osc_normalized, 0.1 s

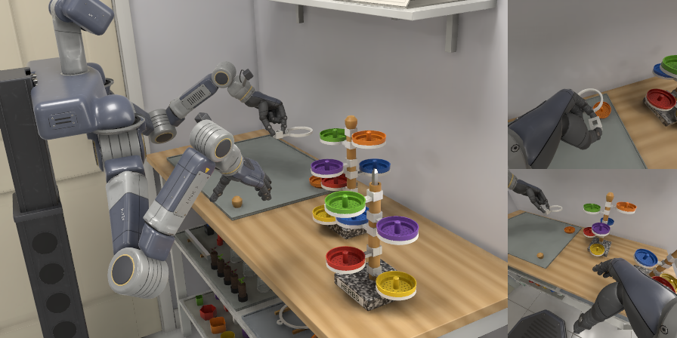R 322 -291 1072, -13 47 -87, 99 12 -8, 96, tips 15 -12 123, 21 106 124, 4 106 125, -13 107 122, -28 104 102. L 602 113 1060, 6 -47 -88, -99 -12 0, 10, tips 15 -29 124, 17 -62 125, 7 -45 63, -10 -42 56, -22 -42 51. Base. Camera -67 -1479 1631, 32 87 -37, 93 -37 -7

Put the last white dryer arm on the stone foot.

[0.000, 0.000, 0.000, 0.000, 0.000, 0.000, -1.00, 0.000, 0.000, 0.000, 0.000, 0.000, 0.000, 0.000, 0.000, 0.000, 0.000, 0.000, 0.000, 0.000, 0.000, 0.000, -0.025, -0.128, 0.082, 0.000, 0.000, 0.000, 1.00, 0.006, -0.013, -0.006, 0.008, 0.012, -0.006, 0.000, 0.000, 0.000, 0.002, -0.007, 0.001, 0.000, 0.000, 0.000, 0.000, 0.000, 0.000]
